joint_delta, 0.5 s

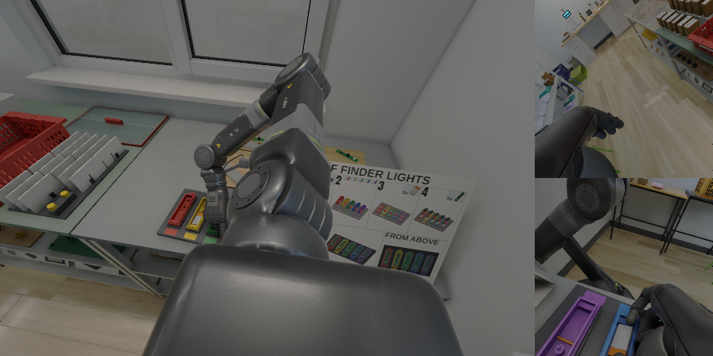R joints 50 97 -90 111 -54 65 93, 143 -387 31, -41 3 -91, 7 100 0, 22, tips 17 21 107, 17 71 108, 7 44 68, -10 41 61, -21 40 55. L joints 113 25 -57 78 68 -111 45, 517 139 524, 0 0 -100, -100 0 0, 96, tips 15 12 123, 21 -106 124, 4 -106 125, -13 -107 122, -28 -104 102. Torso joints 292. Base. Head -81 47. Camera 23 -81 602, 7 -67 -74, -99 -15 4

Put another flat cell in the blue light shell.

R503508507508499507508507t500496500i499508501m500500500r500500499l500500500 L500501500500500500500500 B500500500
